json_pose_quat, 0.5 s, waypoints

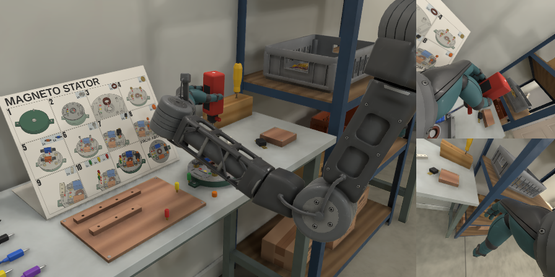R 384 -30 109, 0 0 -100, 100 0 0, 86, tips 15 -4 125, 24 97 125, 6 98 125, -10 40 66. L 470 457 212, 38 -92 -11, -92 -39 7, 35, tips 12 -23 123, 22 -73 126, 5 -74 126, -12 -76 122. Base. Camera -473 733 529, 88 -25 -41, -27 -96 1
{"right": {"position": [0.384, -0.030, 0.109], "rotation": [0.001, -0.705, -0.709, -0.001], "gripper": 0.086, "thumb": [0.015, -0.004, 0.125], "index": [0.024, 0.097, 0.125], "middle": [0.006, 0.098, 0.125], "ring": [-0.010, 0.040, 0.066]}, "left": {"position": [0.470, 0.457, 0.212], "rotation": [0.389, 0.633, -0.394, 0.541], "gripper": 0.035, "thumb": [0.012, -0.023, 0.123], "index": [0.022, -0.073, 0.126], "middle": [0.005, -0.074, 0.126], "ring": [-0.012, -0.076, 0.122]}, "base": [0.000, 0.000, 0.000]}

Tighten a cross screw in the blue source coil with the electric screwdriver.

{"right": {"thumb": [0.015, -0.004, 0.124]}, "left": {"position": [0.469, 0.456, 0.207], "rotation": [0.392, 0.635, -0.392, 0.538], "gripper": 0.021, "thumb": [0.015, -0.067, 0.103], "index": [0.020, -0.046, 0.116], "middle": [0.005, -0.059, 0.122], "ring": [-0.012, -0.070, 0.121]}}
